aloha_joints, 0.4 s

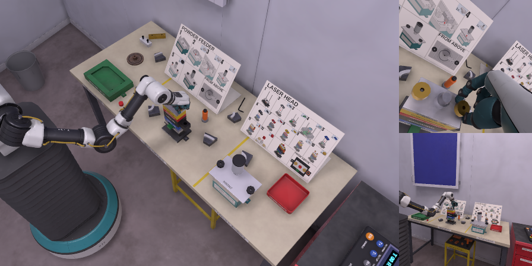R joints 49 23 81 18 -93 2, 614 -401 226, 0 0 -100, 99 -13 0, 0, tips 2 37 125, 28 60 126, 7 44 70, -10 42 62, -21 41 55. Torso joints 390. Base. Camera 11 -1171 1503, 38 40 -84, 73 -69 0
[0.856, 0.393, 1.412, 0.309, -1.615, 0.037, 0.00, 0.002, 0.037, 0.125, 0.028, 0.060, 0.126, 0.007, 0.044, 0.070, -0.010, 0.042, 0.062, -0.021, 0.041, 0.055, 0.390, 0.000, 0.000, 0.000]

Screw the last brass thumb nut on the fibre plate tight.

[0.855, 0.394, 1.413, 0.309, -1.616, 0.037, 0.00, 0.016, 0.043, 0.122, 0.021, 0.052, 0.122, 0.007, 0.044, 0.070, -0.010, 0.042, 0.062, -0.021, 0.041, 0.055, 0.390, 0.000, 0.000, 0.000]
